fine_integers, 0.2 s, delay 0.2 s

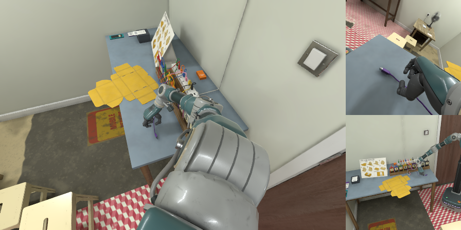R 402 -479 831, -12 12 -98, 68 73 1, 10, tips 17 29 106, 18 65 107, 6 43 74, -10 40 66, -21 39 60. Base. Head -65 52. Camera 85 -74 1589, 26 -55 -79, -90 -43 0
40194,-47891,83074,-10966,-27708,-1072,1027,1749,2892,10634,1770,6514,10748,612,4324,7417,-987,4009,6603,-2134,3899,5977,0,0,0,-11269,9127

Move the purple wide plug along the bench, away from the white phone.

38640,-46377,82339,-10602,-27767,-937,1456,1748,2592,10634,1670,6814,10748,608,4327,7429,-988,4008,6609,-2110,3902,5986,7,11,3,-11299,9121
